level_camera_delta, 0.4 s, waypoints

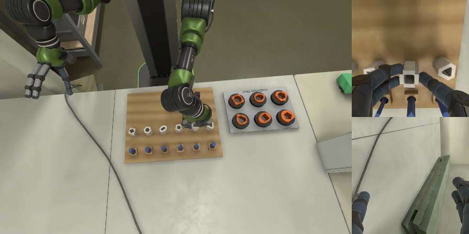R -436 487 282, -15 53 -84, -10 -85 -52, 126, tips 0 -75 146, 12 74 147, -12 74 147. L 43 675 222, -3 100 0, 100 3 -9, 23, tips 0 20 144, 12 -19 146, -12 -21 146. Base. Camera 742, -5 93 35, 100 6 0

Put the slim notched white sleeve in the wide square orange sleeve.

R500500500i500500500m500500500 L564462540500478500485t500489497i500506498m500511497 B500500500
